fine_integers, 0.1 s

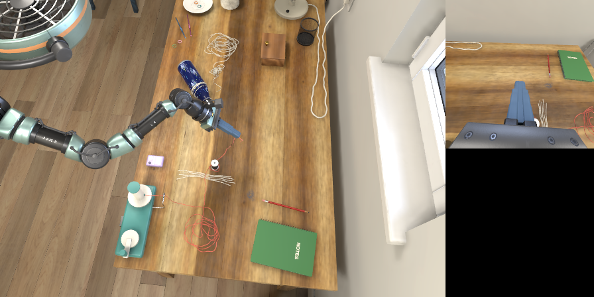R 426 578 929, 58 47 -66, 63 -78 0, 0. Camera 839 192 1954, -35 27 -90, 63 78 -1
42572,57774,92935,-24893,-8811,-11225,0

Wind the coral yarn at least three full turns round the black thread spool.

47267,55550,92270,-25082,-8488,-11260,113
